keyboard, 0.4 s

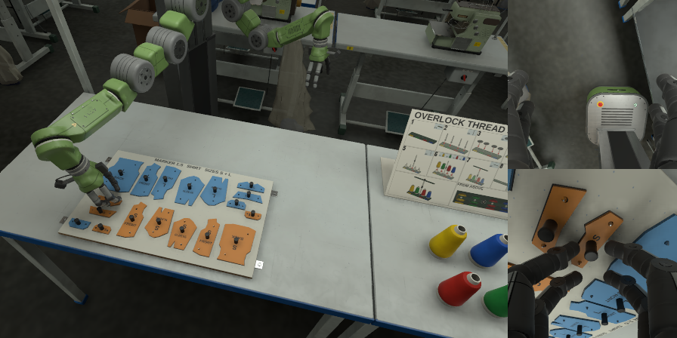R -400 791 567, 26 96 10, -37 1 93, 24, tips 18 -20 147, 18 20 147, -18 20 147, -18 -20 147. L 336 741 1224, 15 98 -10, -53 0 -85, 126, tips 18 74 147, 18 -74 147, -18 -74 147, -18 74 147. Base. Camera 826, 4 75 66, 100 -6 0

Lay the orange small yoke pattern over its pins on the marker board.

R> r51 w1 z3 thumb 0 -3 0 index 0 2 0 middle 0 4 0 ring 0 -3 0
